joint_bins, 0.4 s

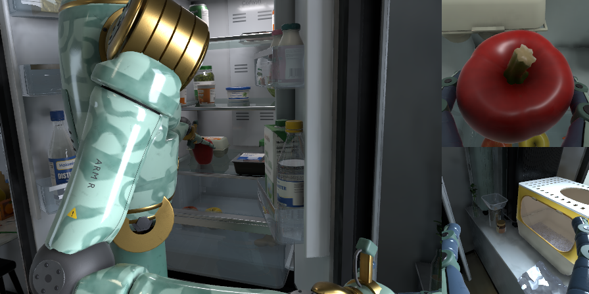R joints -30 0 41 113 105 -47 -5, 263 -317 286, 99 15 -7, 16 -98 12, 83, tips 0 -50 96, 0 49 97. L joints 17 26 50 71 17 -47 73, 357 606 281, 62 56 -55, 67 -75 0, 74, tips 0 43 98, 0 -41 97. Torso joints 739. Camera -85 -578 535, 39 90 -20, 91 -41 -4

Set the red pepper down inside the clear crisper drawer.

128 128 128 128 128 128 128 255 128 128 128 128 128 128 106 112 131 175 140 104 125 181 128 129 128 128 128 128 128
